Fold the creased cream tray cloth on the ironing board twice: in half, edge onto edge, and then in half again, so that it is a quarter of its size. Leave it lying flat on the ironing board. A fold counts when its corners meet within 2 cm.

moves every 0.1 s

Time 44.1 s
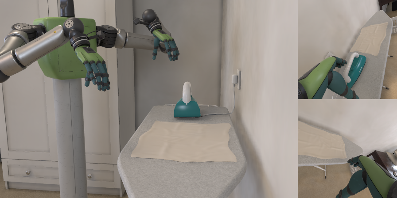C510 R453542523500600500568500427096t515488623i521606624m504606625r487607622l472604602e359530545 L516524630500600500431500572096t515512623i521394624m504394625r487393622l472396602e524512722

hold
Lm500502500
Li498500500m500519499r500511501l500502501
Li496500500m500544485r500542494l502524507
Li495500500m502554462r502563467l506554496
Lm502539457r503549448l507560468
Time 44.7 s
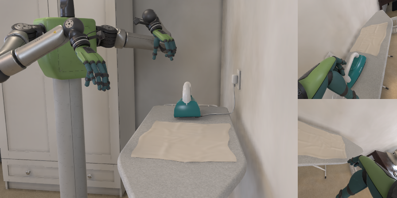C510 R453542523500600500568500427096t515488623i521606624m504606625r487607622l472604602e359530545 L516524630500600500431500572076t515512623i517395624m505448598r489451601l476439605e524512722

Li498500500m502516470l505537455
Ll501510466
Lm500501494l500500486
Lm500500496r500500498l500498495
Rm500498500 Lm500500497r500500496l500499497
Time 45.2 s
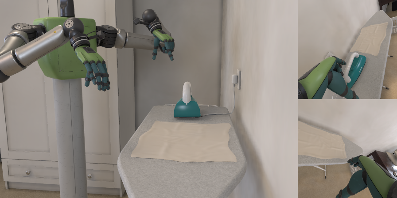C510 R453542523500600500568500427096t515488623i521606624m504606625r487607622l472604602e359530545 L516524630500600500431500572072t515512623i515394624m506456575r490460569l479461561e524512722

Ri498500500m500481499r500489501l500498501
Ri496500500m500456485r500458494l502476507
Ri495500500m502446462r502437467l506446496
Rm502460457r503451448l507440468
Ri498500500m502484470l505463455
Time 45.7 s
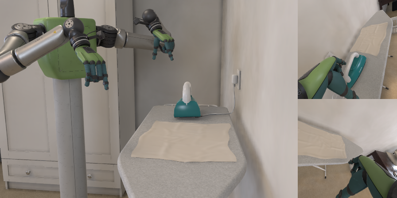C510 R453542523500600500568500427072t515488623i516604624m506545585r490540580l478541585e359530545 L516524630500600500431500572072t515512623i515394624m506456575r490460567l478461560e524512722

Rl501490466
Rm500499494l500500486
Rm500500496r500500498l500502495
Rm500500497r500501496l500501497 Le500494503
Le500486506
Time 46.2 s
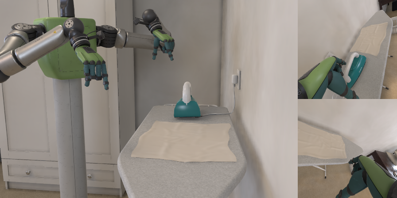C510 R453542523500600500568500427072t515488623i515606624m506544575r490540568l478539561e359530545 L516524630500600500431500572072t515512623i515394624m506456575r490460567l478461560e524511723

Rr500500498 Le500482508
Rr500500499 Le499481508
Le499482507
L500500500e499484506
Le499485505
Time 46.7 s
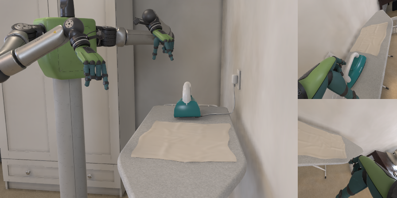C510 R453542523500600500568500427072t515488623i515606624m506544575r490540566l478539560e359530545 L516524630500600500431500572072t515512623i515394624m506456575r490460567l478461560e524501727

L499500500e499485505
Le498486504
Le498487504
L500500499e498487503
Le498487503
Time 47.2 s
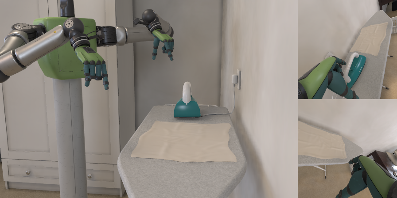C510 R453542523500600500568500427072t515488623i515606624m506544575r490540566l478539560e359530545 L515524630500600500431500572072t515512623i515394624m506456575r490460567l478461560e523494729

Le498487503
Le498488503
hold
hold
L500501499500501500500
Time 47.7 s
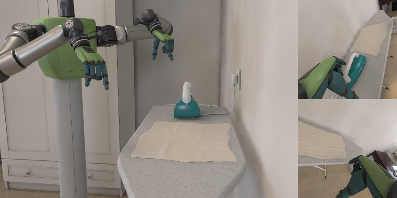C510 R453542523500600500568500427072t515488623i515606624m506544575r490540566l478539560e359530545 L516524630500600500431500572072t515512623i515394624m506456575r490460567l478461560e522489730

R503502503500501500500t500504501i500497501m500500499l501500499 L504502495501502499500t500496501i500503501m500500499r500499499l501500499
R507504506500503499500t500510503i500490503m500500498r500500498l501500498 L508505488501502499500t500490503i500509503m500500498r500499498l501500498e503495491
R512506509501505498500t500503501i500497501m500499500r499500500l501500500 L513509480501504498500t500498501i500503501m500501500r499500500l501500500
R515508512501507498500t500512502i500492502m500500499r500500499l500500499 L518512473501505497500t500489502i500511502m500500499r500500499l500500499
R519511514501508498500t500500499i500501500m500500501r500500501l500500501 L523516467502506496500t500500499i499500500m500500501r500500501l500500501
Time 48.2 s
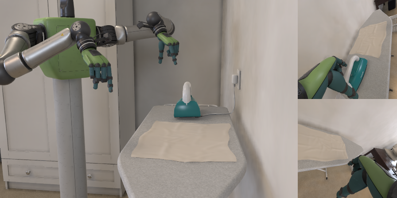C510 R459545527503600501561499421056t515499626i515596627m506543573r490540565l479539559e364532546 L523529620504600502436501577058t515503625i515405627m506456573r490460565l479461559e524488723

R521512516501508498500t500503501i500497501 L525517463502507495500t500495501i500504501r501500500
R521512517501509497500t500515502i500485502m500500498r500500498l500500499 L525517462501507495500t500483502i500517502m500500498r500500498l500500499
R521512517501509497500t500502499i500501499m500500501r500500501l501500500 L526517462501508496500t500500499i500502499m500500501r499500500l500500501e505500468
R522512517501510497500t500501498i500500498m500500501r500500501l500500501 L527518461502508496500t500500498i500495498m500500501r499500501l500500501e504500466
R522512517501510497500t500496499i500503499m500500501r500500501l500500501 L526518461501507495500t500502497i500493497l500500501e503502465
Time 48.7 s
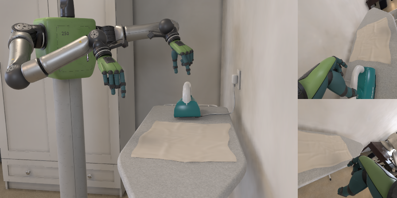C510 R471551537508600502547498412050t515503625i515592626m506543574r490540566l479539560e375537551 L537538599512599505448502585052t515498625i515406626m506456574r490460566l479461560e528488705

R522512518501509497500t501518500i501481500m500500497r500500497l500500498 L525520462501507495500t500500499i500500499
R522513518501509497500t500501499i500500499m501500500r500500499l501500500 L526520462501508495500t500497500i500505500
R523514518501510497500t499503498i499499498m500500501r500500501 L526521462502508495500t500495500i500506500
R524514519501510497500t499496499l500500501 L525522462502508495500
R525515520501510497500t500503500i500497500e525505516 L525524463502509494500t500496500i500505500e495510462
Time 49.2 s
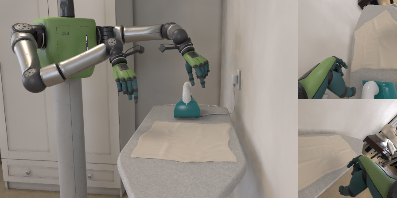C510 R483558546514599502531498405041t515509624i515586625m506543574r490540566l479539560e389541559 L551548581521598507460502591043t515492624i515413625m506456574r490460566l478461560e528493685

R525517521501511497500t500505500i500495500e525505518 L524526464501509494500t500496500i500505500e493511462
R527519522501512496500t500503500e528506522 L522529467501510494500t500496500i500505500
R531523525501513496500t501516498i501483498m500500498r500500498l500500498 L520534470502510494500i500504500
R532525526501513496500t500499500i500498500m501500500r500500499l501500500 L518538474503511493500t500486499i501515499m500500498r500500498l501500498
R531525526501513496500t501513498i501488498m500500499r500500498l500500499e530495524 L515539477502511493500t500499500i500502500m501500500r501500500l501500500
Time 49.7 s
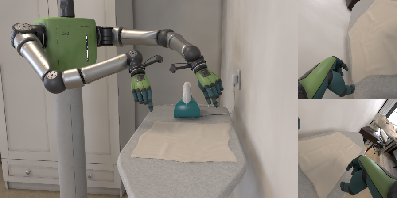C510 R501571560522598500506499400027t515518624i515575625m507543573r490540565l479539559e404544572 L564567562535593506480501598026t515482624i516426625m506456573r490460565l479461559e522502664

R528524523501512496500t500494501i500507501m500500501r500500501l500500501e527486516 L512537481502510494500i500496500m500500501
R523521517501510497500e522486513 L509533486502508495500m500500501r500500501
R515517512501507498500i499508501e515491510 L505526492501505496500
R509511507501503498500e508495506 L503518497500503497500
R504505503500501499500e503498502 L501508499
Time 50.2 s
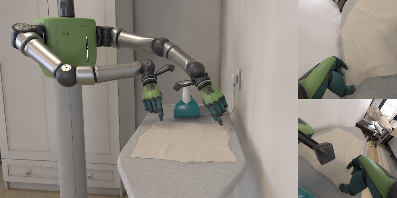C510 R510580567526597498492500400033t515514625i515580626m506543574r490540566l478539560e415539579 L568580557542591505491499600034t515487624i515419625m506456574r490460566l479461560e515513654

hold
L500500500
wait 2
R500502500 L500502499
R500504499e500497497 L500504498
R500505499e500495496 L500505497
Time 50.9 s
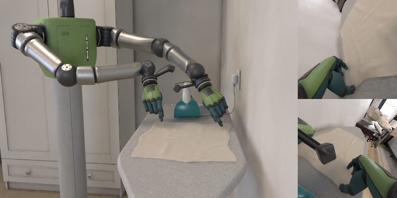C510 R510581567526597498492500400033t515514625i515580626m506543574r490540566l478539560e415538579 L568581556542590504491499600034t515487624i515419625m506456574r490460566l479461560e514514653

R499505498e500495496 L500505497
R499506499501501500500e500496497 L500505497500500501500
R500505498e500496497 L501505497
R500500500500500500500e500500500 L500500500500500500500
R500498500e499502501 L500500501
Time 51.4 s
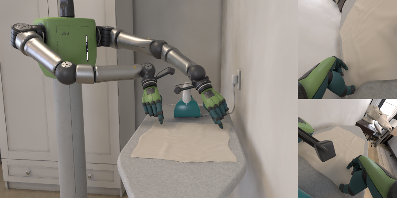C510 R510583566526597498491500400033t515514625i515580626m506543574r490540566l478539560e415536577 L568583555542591504491500600034t515487624i515420625m506456574r490460566l479461560e513516651

L500500500i500499500
hold
hold
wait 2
R501501500 L501501499
R501502500 L501502499
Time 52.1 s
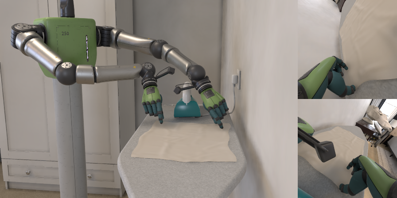C510 R510583566526597498491500400033t515514625i515580626m506543574r490540566l478539560e415537578 L568583555542591504491500600035t515487624i515419625m506456574r490460566l479461560e512516650

R501503500500499500500 L501504500
R501503500t499502500i500498500 Lt500498500i500501501
R501503499t500505499i501496499 L501504501t500495500i500505500l500500499
R501504499t500502500i500499500 Lt501489499i501510499m500500497r500500497l500500498
R501504500 Lt501486498i502513498l500500497
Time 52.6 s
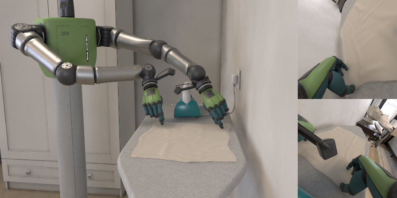C510 R511584566526597498492500400029t515517624i515577625m506543574r490540566l478539560e415537578 L568583554542591504491500600031t515485624i515422625m506456574r490460566l479461559e512516650

R501503500t500501500i500499500 L501505501i501511499m500500497r500500497
R501503499t500504500i500496500 Lt501494500i501505500m500500497r500500497l501499497
R501504499t500501500i500499500 Lt500499500i500502500m500500497r500500497
R501504499t500504500i500497500 Lt500501501m500500497r500500497l500500498
Rt501509499i501493499m500500498r500500498l500500498 Lm500500497r500499498l500499498
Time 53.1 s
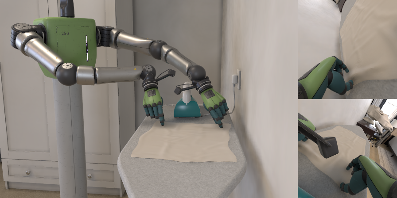C510 R511585566526597499493501400028t514517625i515576625m506543574r490540566l478539560e416538579 L568583554542591504491500600015t515473623i515431624m506456568r490460560l479460555e512516649

Rt501508499i501494499m500500497r500500497l501500497 L501506502t500502501i500501501m500500499r500499500l500499500
Rt501508499i500495499m500500497r500500497 Lm500500501l500500501
Ri500498500m500500497r500500497l501501497 Lt500503501i500499501m500500503r500500502
Rt500503500i500500501m500500497r500500497 L501506502t500505500i500496500m500499503r500500502l501501503
Rr500501498 Lt500507500i500494500m500499504r500502503l500501504
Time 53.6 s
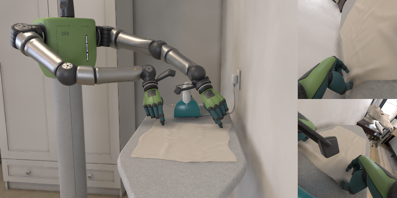C510 R511586566526597499493501400019t516523624i516569625m506544569r490540561l479540555e416538579 L568583554542591504491500600016t515475624i515431625m506456569r490459561l479460556e512516649

R500504498r500501500 L501505502t500507501i500494501r500501503l500501504
Rm500500501l500500501 Lt501506501i500493501l500500502
Rm500500502r500500502l500500502 L501505501t501505501i500492501m500500502r500500502
Li500492501r500499502
Ri499501500m500500502 Lt501500500i500497501m500501502
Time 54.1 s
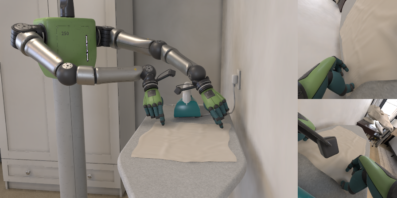C510 R511586566526597499493501400019t515522624i516569625m506543570r490541562l479540556e416538579 L568583554542591504491500600025t515481624i515427625m506456573r490461565l479461559e512516649

Rt500502500m500500502r500500501l500499501 Lt501494499i500503500m500501501r500499500
Rt500501500i500502500m500500502r500500502l500500502 Lt501489498i501508499m500500498r500500498l500500498
R499504498t500499500i500503500m500500502l500500502 L501506501t501486498i501512498m500500497r500500497
Rt500501500i500501500m500500503r500500502l500500502 Lt501489498i502512498m500500497r500500497l501500497
Rt500505500i500496500m500500501 Lt501492499i502511498m500500497r500500497
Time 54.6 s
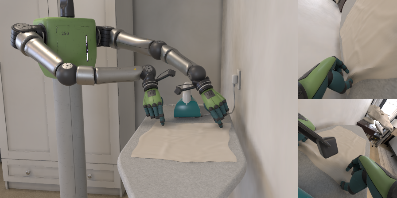C510 R511586566526596499493501400021t516521624i516570625m506543573r491541565l479540559e416538579 L568583554542591503491500600008t515468622i515434624m507457571r491460563l479461557e511517649

Rt500511498i500491498m500500498r499500498l500500498 L500505501t501497500i501505499m500500497r500500497l501499498
Rt500516497i501487497m500500497 Lt500505502i500498501m500500497r500500497l500500498
Rt500514497i501490498m500500497r500500497l501500497 L500506501t499508502i499495502l500500498
R500503498t499496501i499507502m500500502r500500503l501499502 Li499494502r499500500l500500499
Rt499492503i499508503m500500504r500500503 Li499495502m500500502r500500502l500500502
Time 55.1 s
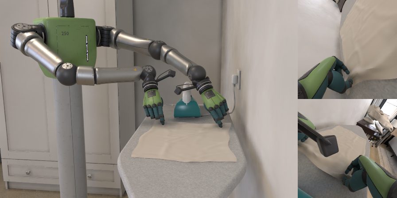C510 R511586565526597499492501400004t516533623i516561624m507543572r490540565l479539558e416538579 L568583554542591504491500600008t514470623i516438624m507457567r490460560l479460554e511517648

R500503498t499496501i499503501m500500503l500500502 L501506501m500502504r499499505l500501504
Rt499502500i500496500m500501498r500500498l500501498 Lt500500501i499497502m499500507r500500506l500501505
Rt500508498i501491498m500500497r500500497 L500505501t501497500i500499501m499499505r500500504
Rt500509498i501491498m500500497r500500497l501500497 Lt502490498i501505499m500498500r500500499l501500500
R500504499t500505499i501495499m500500497r500500497l501500498 L501506501t502488497i501507498m500500497r500500497l501500497
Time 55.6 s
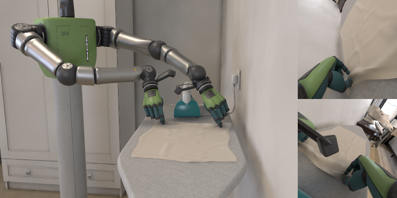C510 R511586565526597499493501400000t517537622i517555623m507543571r490540563l479540556e416538579 L568583554542591504491500600003t515466623i516439625m506456572r490460565l479461559e511517648

Rt499496502i499505502m500500497r500500497l500500498 Lt501492498m500500497
R500504498t499500501i499502501m500500497l500500498 L500505501t501492498i502510497m500500497r500500497l501500497
R500504498t499503499i500498499m500500497r500501498l500501498 L500505501m500500497r500500497
Rt500508498i501492498m500500497r500501498l500501498 Lt500495499i501507498m500500497l500500498
R499504498i501493498m500500497r500501498l500501498 L501506501t500495498i501507498m500500497r500500497l500500498
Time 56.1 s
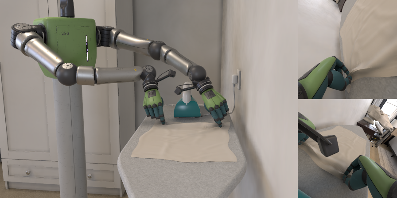C510 R511586565526597499493501400000t516538622i517553623m507544566r490541559l479541553e416538579 L569583553542591504491500600000t516459622i516444623m506456568r490460560l479461555e510517648

Rm500501498r500501498l500501498 Lt500494498m500500497l500500498
Rt500507498i501495498m500501498r500501498 Li501507498m500500497r500499497l500499498
R500504498t500509497i501493497l500501499 Lt500493498m500500497
R500504497r499501499 Lm500499498l500499499
L500505501t500492498i501507498r499499499l500499499
Lm500499499
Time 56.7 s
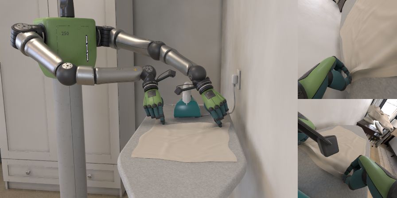C510 R511586565526597499493501400000t516539623i517553623m507545563r490542556l478542551e416538579 L568583553542591504491500600000t516460622i516445624m506456563r490459557l478460552e510517647

R499504497r500501499 L501506501i501508497r500499499l500499499
Lt500491497i501509497r500498499
hold
L500505501
hold
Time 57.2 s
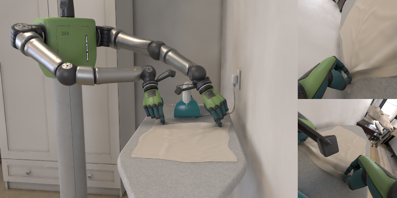C510 R511586565526597499493501400000t516539623i517553623m507545563r490543556l478542551e416538579 L568583553542591504491500600000t516460623i516445624m506455563r490457556l478459551e510517647

hold
R500497498e500494496 L501499501
R500490498e501486491 L501491501500500500500
R500479501t500507498i501495498m500501499e502479487 L501479501t500492498i501507498
R499472504500500499500t499502500i500499500e502474486 L500471503t500497499i501503499
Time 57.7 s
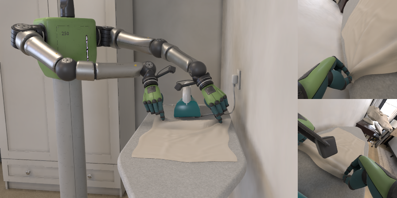C510 R511580565526596498492500400000t516539623i517554623m507545563r490543556l478542551e416532575 L569577553542591504491500600000t516460623i516445624m506455563r490457556l478459551e512514649

R499469506499499499500t499501500i500500501m499500500r500500501e502470485 L499468506499499501500i500502499m500500501r500500501l500500501
R499468508499499499500i500499500m500499502l501499501e502469487 L499467508498498501500i500503499
R499465510499499499500t500502499i500498499m500499502r500499501e502474491 L500464510498498502500m500500502l501500501
R499463511498498499500i500497499e502474493 L499462511499498502500r500501501
R498462512498498499500r500500501e502471493 L499462513498498502500t500497500
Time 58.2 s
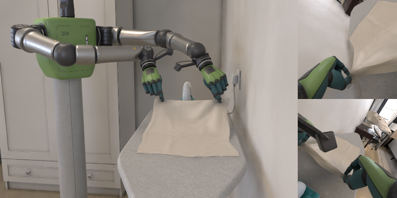C510 R511561570529596496495497400000t516539623i516554624m507544564r490542557l479541552e417517569 L568558559540592502487503599000t516460623i516445624m507455564r490458557l479459552e520503659

R498461514498498498500e502472495 L499461514
R498461515498498498500t500503500e503468497 L499459515498498501500t500496499i501504499
R498461516498498499500m500500501e503469499 L498460515498498502500t500497499l500500501
R498463516498498499500e503472501 L499463516498498502500
R498466517498498499500e503470502 L499465516498498502500
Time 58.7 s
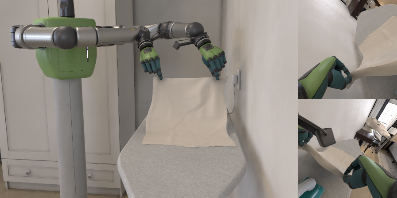C510 R510542577532595494498494400000t516539623i516554624m507544565r490542558l479541552e419501568 L567539566537593500484506599000t516460623i517445625m506455565r490458558l478459553e524492671

R498470516499499499500t500503499e503473503 L498469516i500504499
R498474515499499499500e502476504 L499473515499499501500
R499480512499499499500e501479504 L499480512499499501500
R499487508499499500500e501484503 L499486508499499501500t500496499
R499494504e500491502 L500494504
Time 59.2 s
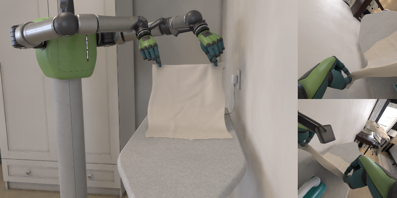C510 R509529584534594492500492400000t516540623i516554624m507544565r490542558l479541552e420488570 L566526574535594498482509598000t516460624i516445625m506455565r490458558l478459553e526487680

R500498501
hold
hold
hold
hold
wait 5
